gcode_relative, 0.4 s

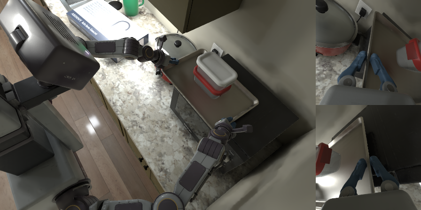R 652 -242 1228, 83 20 -53, 1 -94 -34, 8. L 651 143 1227, 82 -18 -54, 1 -94 34, 8. Base. Camera 197 -338 1946, 30 39 -87, 83 -55 4

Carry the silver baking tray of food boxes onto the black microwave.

T1 G91 G1 X23.6 Y-62.8 Z-5.7 A-0.2 B0.2 C0.4 S0.2
T2 G91 G1 X22.6 Y-63.7 Z-5.7 A0.1 B-0.2 C0.6 S0.0
